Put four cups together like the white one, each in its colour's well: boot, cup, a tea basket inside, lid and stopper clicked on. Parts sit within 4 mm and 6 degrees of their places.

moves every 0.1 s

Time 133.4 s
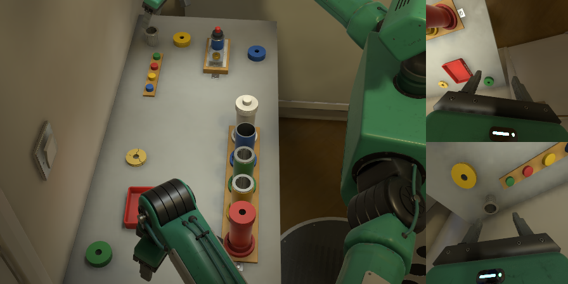C550 R452746587469594514458500409071e563691580 L474722362485598508451500413070e537685283

R493515524500505500500
R496512512
R499509503
R501504499501500501500
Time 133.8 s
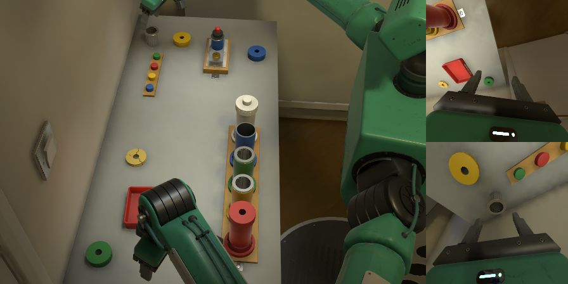C550 R451751592470594515455500411071e560694578 L474722362485598508451500413070e537685283

R501500499
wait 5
R501499499
hold
hold
hold
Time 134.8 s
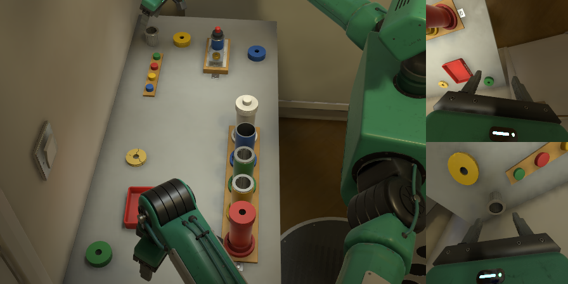C550 R451751591469594516455500411071e561694578 L474722362485598509451500413070e537685283

R501508499
R502516499
R502517500
R501513500
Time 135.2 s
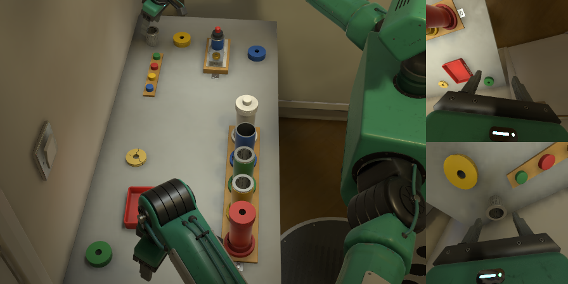C550 R451757591469594516455500411071e561696578 L474722362485598509451500413070e537685283

R501508500
R501505500
hold
hold
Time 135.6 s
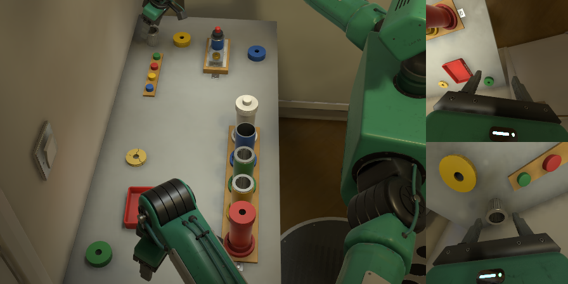C550 R451760591469594516455500411071e560697578 L474722362485598508451500413070e537685283

R501499499500500500476
hold
hold
hold
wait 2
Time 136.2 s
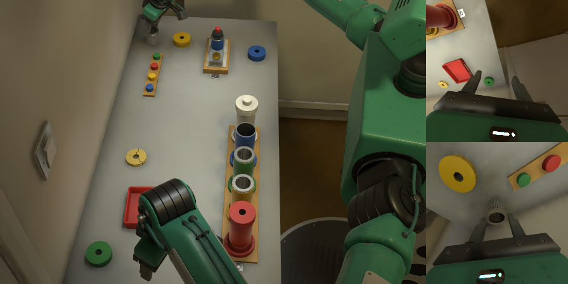C550 R451760591469594516455500411050e560697578 L474722362485598509451500413070e537685283

R502487498
R504474494
R510464484
R515461474500499500500
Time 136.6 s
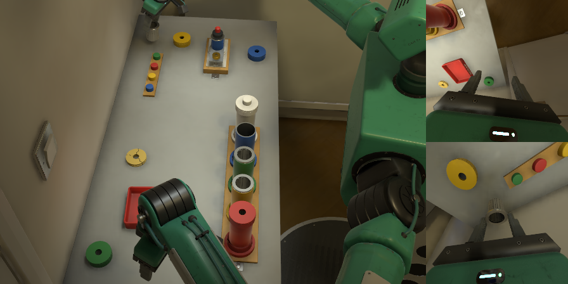C550 R452751587469594516455500411050e563693579 L474722362485598508451500413070e537685283

R519464467
R522470461
R524475459499499499500
R524478457499498499500
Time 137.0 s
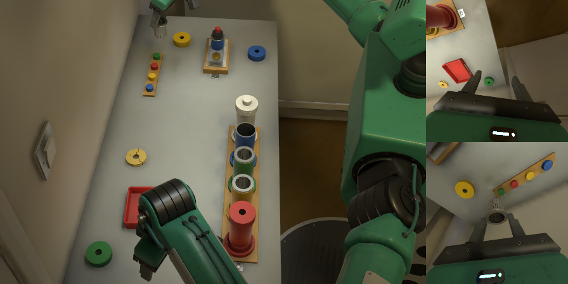C550 R461737571469594515456500410050e569687583 L474722361485598509451500413070e537685283

R524480456500498500500
R524481455e504490501
R525483455499499500500e503488500
R526485455499498499500e500492499
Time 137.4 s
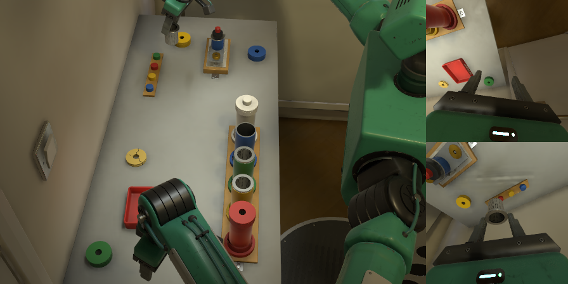C550 R472729552468594515458500409050e573683584 L474721362485598509451500413070e537685283

R526486455e498493498
R525487454
R525488454500499500500
R525488454500498500500
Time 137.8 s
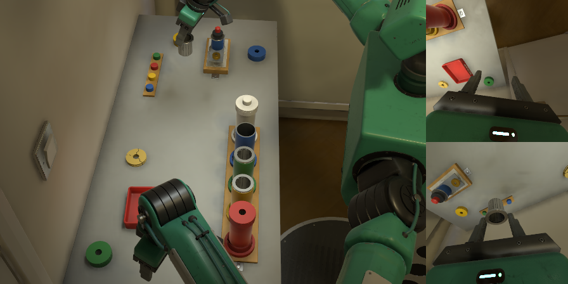C550 R482723532468594514459500409050e572680583 L474722361485598509451500413070e537685283

R526488454
R526489454499498499500
R526490454e484487489
R526490454500499500500e481485486
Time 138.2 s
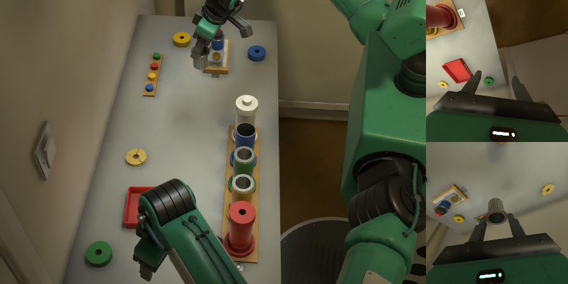C550 R492719514468594513462500408050e566675579 L474722361485598509451500413070e537685283

R525490454500498500500e478486483
R526491454e477485481
R526492454e476484479
R526494454499499500500e474484474
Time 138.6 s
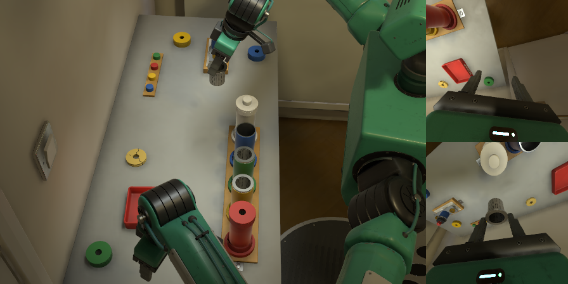C550 R505714491468594512463500407050e556667570 L474722361485598508451500413070e537685283

R526496454500498500500
R526497454500498500500
R526502454
R525508457499499499500
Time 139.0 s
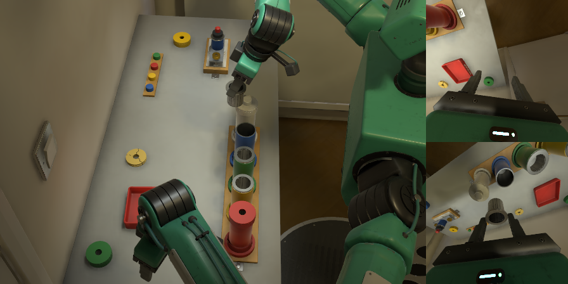C550 R516714471468594512465500406050e544660556 L474722361485598509451500413070e537685283

R519514468
R512517481499499500500
R506515492e492503491
R503510499
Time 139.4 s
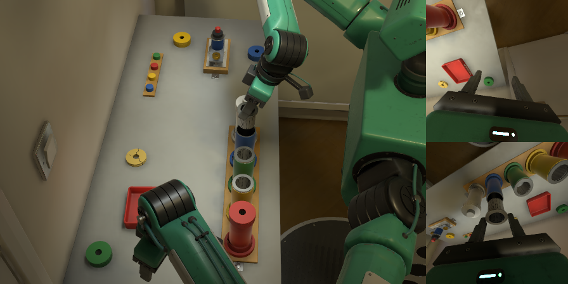C550 R521720461468594511466500406050e536660547 L474722361485598509451500413070e537685283

hold
hold
hold
hold
R501500501
